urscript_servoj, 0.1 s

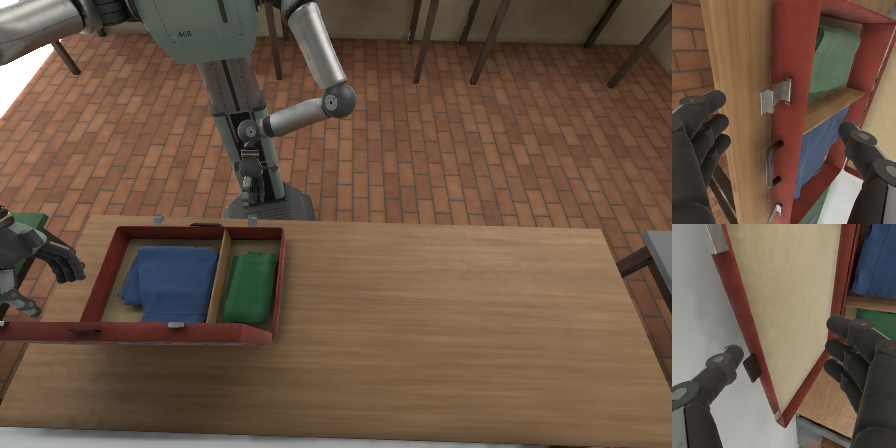R joints 102 38 -96 55 -66 5 -59, 791 -339 469, 48 13 -87, -86 23 -45, 76, tips 0 -47 145, 23 46 147, 0 46 147, -23 46 147. L joints 56 20 -135 112 52 -74 -112, 401 8 124, 68 -19 -71, 69 -18 70, 102, tips 0 61 145, 23 -59 147, 0 -59 147, -23 -60 147. Torso joints 934. Base. Camera 1129 145 1100, -50 12 -86, 22 98 1
servoj([1.7748, 0.6622, -1.6680, 0.9679, -1.1565, 0.0804, -1.0305]) # right
rq_move(102) # right
set_thumb([0.000, -0.047, 0.145]) # right
set_index([0.023, 0.046, 0.147]) # right
set_middle([0.000, 0.046, 0.147]) # right
set_ring([-0.023, 0.046, 0.147]) # right
servoj([0.9741, 0.3573, -2.3535, 1.9466, 0.9126, -1.2945, -1.9485]) # left
rq_move(49) # left
set_thumb([0.000, 0.061, 0.145]) # left
set_index([0.023, -0.059, 0.147]) # left
set_middle([0.000, -0.059, 0.147]) # left
set_ring([-0.023, -0.060, 0.147]) # left
set_torso([0.934])
set_base([0.000, 0.000, 0.0000])

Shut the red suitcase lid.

servoj([1.7709, 0.6141, -1.6805, 0.8763, -1.1364, 0.1085, -1.0681]) # right
rq_move(101) # right
servoj([0.9818, 0.3405, -2.3922, 1.9312, 0.9582, -1.2973, -1.9502]) # left
rq_move(48) # left
set_index([0.023, -0.059, 0.146]) # left
set_middle([0.000, -0.059, 0.146]) # left
set_ring([-0.023, -0.059, 0.147]) # left
set_base([0.000, 0.000, 0.0004])
